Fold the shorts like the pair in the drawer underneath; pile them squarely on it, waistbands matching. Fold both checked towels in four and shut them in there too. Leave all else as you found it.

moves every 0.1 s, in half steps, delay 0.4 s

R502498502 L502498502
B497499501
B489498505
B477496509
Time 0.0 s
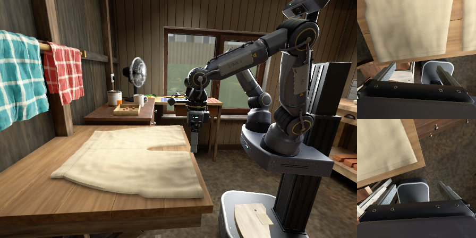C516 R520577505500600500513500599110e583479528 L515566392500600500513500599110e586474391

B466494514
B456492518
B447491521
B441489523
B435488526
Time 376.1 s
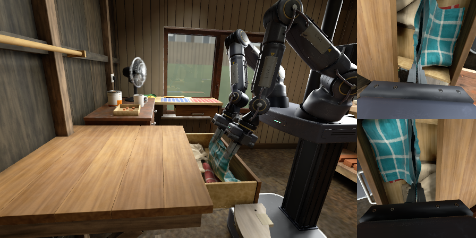C516 R544586438460591496409459492002e572465482 L548585398459591496591541508003e585454413

R487522499502500498500 L488520501500500498500
R488520501 L488520501
R488522501500500498500 L487522499500500498500
R488520501 L487520499500500498500
R490516500500500498500e487524507 L490516500
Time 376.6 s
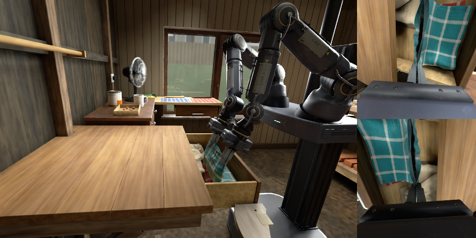C516 R540591437461592496408461492002e569471481 L544590397461592497592539509003e582460411

R494510501 L494510501
R498504500 L498504500
hold
hold
R502498502 L502498502
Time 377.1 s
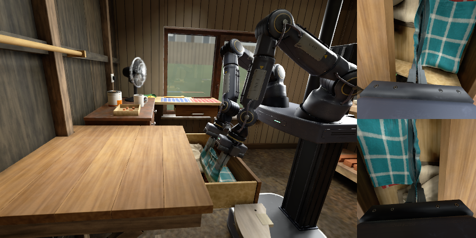C516 R537596437463593496408462492002e567476481 L541595397462592497592538508003e579465410

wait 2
R506500501 L506502501500500498500
R511504502500500498500 L511504502
R517506502 L517506502502500498500
R519508502502500498500 L519508504501500496500
R521508502502500498500 L521510502
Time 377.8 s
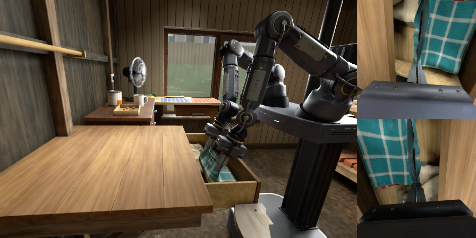C516 R537596437463593496408462492002e567476481 L540595397462592497592538508003e579465410

R521510502501500496500 L521510502499500496500
R521510502 L521510502
R523510501499500496500 L521510504500500498500
R523508501 L521510502501500496500
R521508502501500496500 L521510502
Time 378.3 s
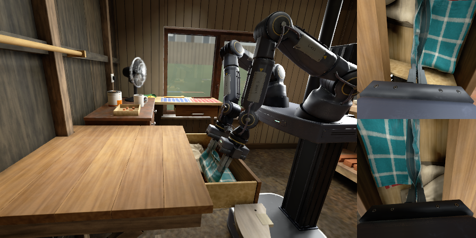C516 R541599437465594497407465491002e567477480 L545598397465594497593535509003e578466410

R521510502 L520510500501500496500
R521510502501500496500 L521510502499500496500
R521510502 L521510502499500496500
R521510502499500496500 L521510504
R521512502499500496500 L521510502501500496500
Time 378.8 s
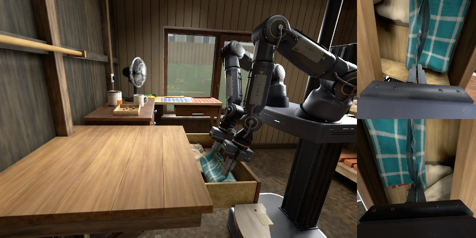C516 R547602437468595497406468491002e567478478 L550601397468595497594532509003e577468411

R521510502 L521512502
R521510502501500496500 L521512502501500496500
R521510502501500496500 L521510502499500496500
R519510502501500496500 L521510502499500496500
R519510502499500496500 L521510502501500496500
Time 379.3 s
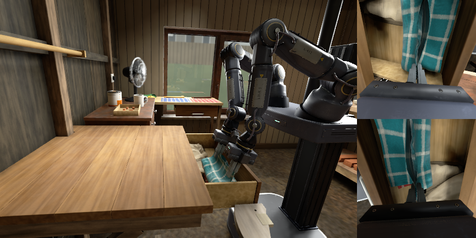C516 R551604437470595497405470491002e567480477 L555604398471596497595529509003e576471412

R521510502499500496500 L521510502501500496500
R521510502501500496500 L519510502501500496500
R517506502501500496500 L517508502499500496500
R511504502 L513506501499500496500
R507502503500500498500
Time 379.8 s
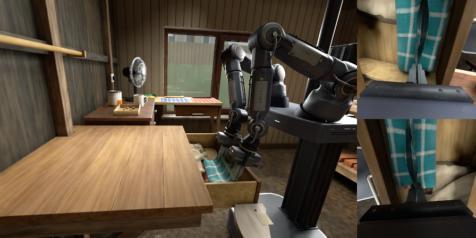C516 R556608438474597497404474491002e567482476 L560607398474597498596526509003e575473412

L502500502
hold
hold
hold
R500498502500500500515 L502498502500500500515
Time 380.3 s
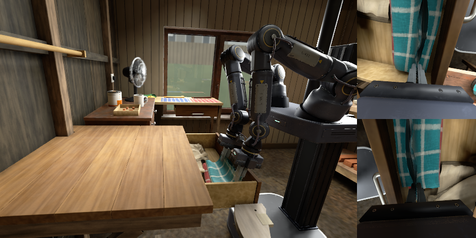C516 R559609438476597498403476491002e567483476 L563609398477597498597523509003e574475412

hold
hold
hold
hold
hold
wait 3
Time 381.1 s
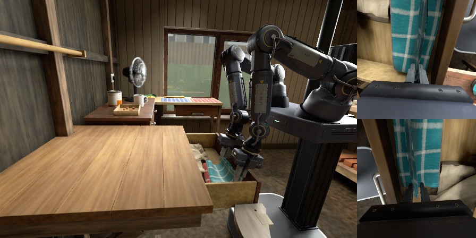C516 R559609438476597498403476491017e567483476 L563609398477597498597523509018e574475412

hold
hold
R506484501 L504484501
R510468500 L508468500500500502500
R515452501499500504500 L513450501
R517442502499500506500e513452512 L517440502499500504500
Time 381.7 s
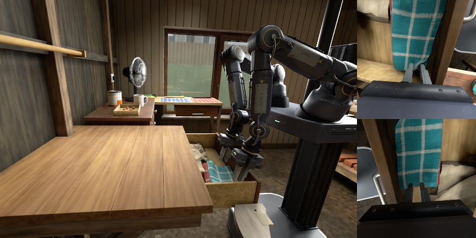C516 R559609438476597498403476491017e567483476 L563609398477597498597523509018e574475412

R519436502498500509500 L519438502498500511500
R517436502499500513500 L517438502499500515500
R513434501499500515500 L511434502499500515500
R506438501499500513500 L504436501499500513500
R500448502500500510500 L502448502498500509500
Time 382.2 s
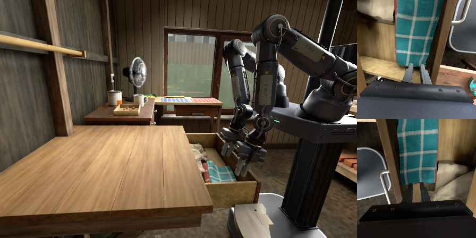C516 R562598438473596497404473491017e570472478 L565598398474597498596526509018e580463414

R500462502499500506500 L500462502499500506500
R500480502 L500480500
L500492500500500502500
hold
R502500500 L502500502
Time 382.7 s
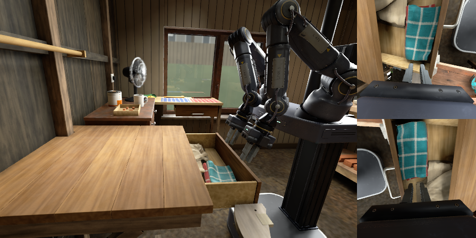C516 R563583438463593496408463491017e576460479 L567583398464593497593536509018e588451417

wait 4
L501500504
hold
hold
L502498500
B496500500
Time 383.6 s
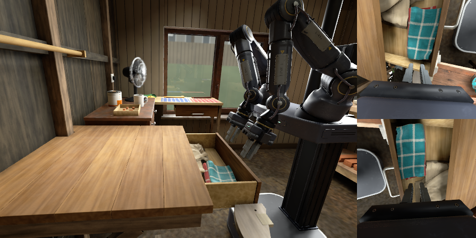C516 R563582438463593496408463491017e576460479 L567582398463593497592537509018e588451417

B484500500
R504498501500500502500 B468500500
B455500500
B449500501
B448500501
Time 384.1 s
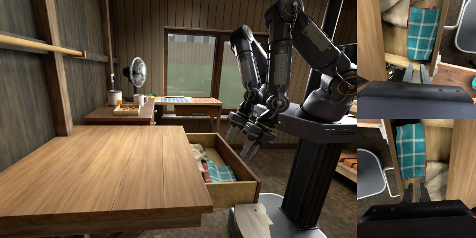C516 R564582438463593496408463491017e579460480 L568582398463593497592537509018e591451417

B455500500
B468500500
B487500500
R494502501
hold
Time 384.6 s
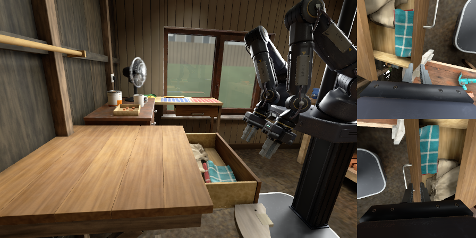C516 R589581441462593496408462491017e604460482 L593582401463593497592538509018e616451420

hold
hold
hold
hold
hold
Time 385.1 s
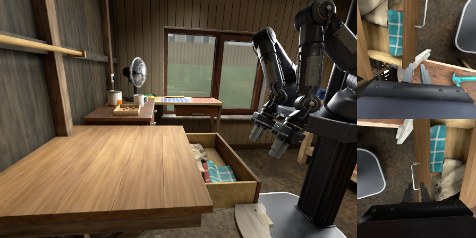C516 R593582442463593496408462491017e607460483 L597582402463593497592537509018e619451420

R498514509500500508503
R495530515499500515509
R492548520499500523500
R489560523496502529514
R490570519497500531500
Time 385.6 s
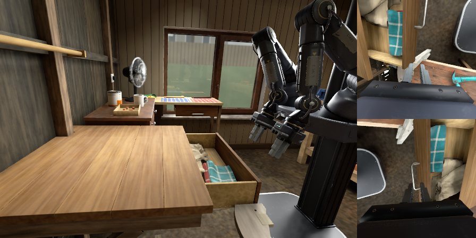C516 R594582442462592496408462491017e607461482 L598582402463593497592537509018e619451420

R491568514496500529504
R492570512496500529500
R494572511496500528500
R495558507498500521500
R497540505499500515500
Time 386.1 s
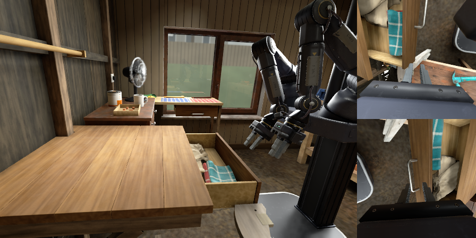C516 R591597446442581495419442492036e604480470 L598582402463593497592537509018e619451420

R498518502
R500506502498500502503
hold
hold
hold
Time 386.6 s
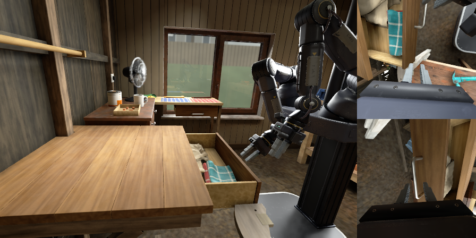C516 R589612448427568493432427494035e604499463 L598582402463593497592537509018e619451420

hold
hold
hold
R484514499500500500495
R467528499502500500491
